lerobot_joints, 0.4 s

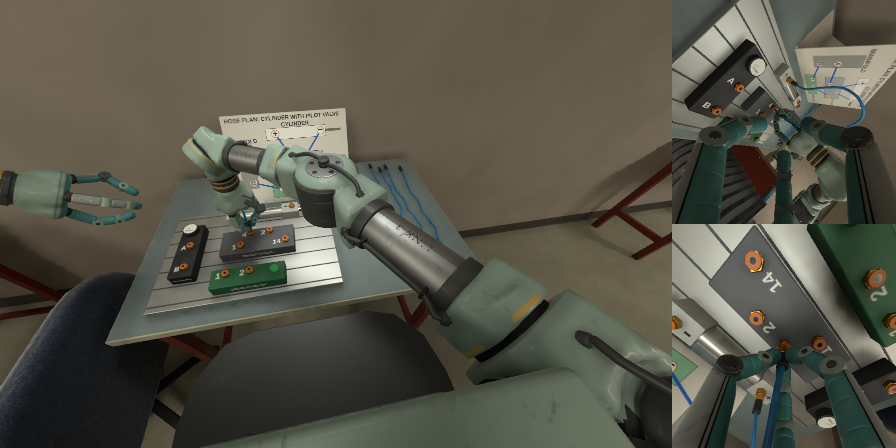R joints 88 -23 -95 33 -122 102 94, 565 164 100, 6 -1 -100, -35 94 -3, 7, tips 0 -12 145, 10 5 146, -10 5 146. L joints 100 71 -101 80 -63 75 -28, 547 380 231, 33 -69 -65, 92 8 38, 44, tips 0 30 147, 26 -15 147, -26 -15 147. Torso joints 324. Base. Head -10 48. Camera 104 -9 577, 66 -12 -75, -17 -98 0
{"right_j1.pos": 88.2, "right_j2.pos": -22.7, "right_j3.pos": -95.0, "right_j4.pos": 33.0, "right_j5.pos": -122.4, "right_j6.pos": 102.3, "right_j7.pos": 93.6, "right_grip.pos": 5, "right_thumb_x.pos": 0.0, "right_thumb_y.pos": -12.5, "right_thumb_z.pos": 145.4, "right_index_x.pos": 9.8, "right_index_y.pos": 4.8, "right_index_z.pos": 146.0, "right_middle_x.pos": -10.5, "right_middle_y.pos": 5.2, "right_middle_z.pos": 145.8, "left_j1.pos": 100.5, "left_j2.pos": 71.1, "left_j3.pos": -101.3, "left_j4.pos": 80.3, "left_j5.pos": -63.0, "left_j6.pos": 75.1, "left_j7.pos": -28.1, "left_grip.pos": 31, "left_thumb_x.pos": 0.0, "left_thumb_y.pos": 30.1, "left_thumb_z.pos": 146.9, "left_index_x.pos": 26.4, "left_index_y.pos": -14.8, "left_index_z.pos": 146.6, "left_middle_x.pos": -25.9, "left_middle_y.pos": -15.1, "left_middle_z.pos": 146.7, "t1.pos": 324.3, "forward.pos": 0.0, "left.pos": 0.0, "turn_left.pos": 0.0, "pan.pos": -10.0, "tilt.pos": 48.0}

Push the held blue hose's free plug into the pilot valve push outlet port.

{"right_j1.pos": 85.8, "right_j2.pos": -23.3, "right_j3.pos": -93.6, "right_j4.pos": 31.0, "right_j5.pos": -125.1, "right_j6.pos": 101.6, "right_j7.pos": 92.8, "right_grip.pos": 0, "right_thumb_x.pos": -0.5, "right_thumb_y.pos": 3.0, "right_thumb_z.pos": 136.8, "right_index_x.pos": -6.5, "right_index_y.pos": -5.3, "right_index_z.pos": 135.2, "right_middle_x.pos": 7.4, "right_middle_y.pos": -5.9, "right_middle_z.pos": 133.7, "left_j1.pos": 100.8, "left_j2.pos": 70.7, "left_j3.pos": -102.9, "left_j4.pos": 79.8, "left_j5.pos": -61.9, "left_j6.pos": 74.5, "left_j7.pos": -28.8, "left_grip.pos": 31, "left_thumb_x.pos": 0.0, "left_thumb_y.pos": 30.2, "left_thumb_z.pos": 146.9, "left_index_x.pos": 26.5, "left_index_y.pos": -14.8, "left_index_z.pos": 146.5, "left_middle_x.pos": -25.3, "left_middle_y.pos": -14.6, "left_middle_z.pos": 146.6, "t1.pos": 327.9, "forward.pos": 0.0, "left.pos": 0.0, "turn_left.pos": 0.0, "pan.pos": -10.0, "tilt.pos": 48.0}
